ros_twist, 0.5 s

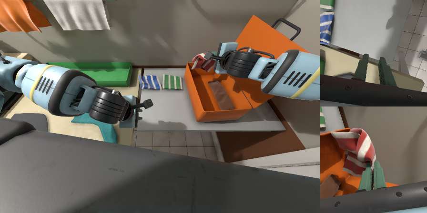R 700 -167 1010, 90 17 -40, 39 10 92, 4. L 389 139 888, 41 -12 -90, -91 -16 -39, 23. Base. Head 9 57. Camera 179 11 1307, 53 9 -84, 16 -99 0

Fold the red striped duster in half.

right_twist: {linear: {x: 0.002, y: 0.000, z: -0.004}, angular: {x: 0.00, y: 0.00, z: 0.00}}
right_gripper: {position: 0.003}
left_twist: {linear: {x: 0.000, y: 0.000, z: 0.000}, angular: {x: 0.00, y: 0.00, z: 0.00}}
left_gripper: {position: 0.023}
cmd_vel: {linear: {x: 0.000, y: 0.000}, angular: {z: 0.000}}
head: {pan: 0.00, tilt: 0.00}
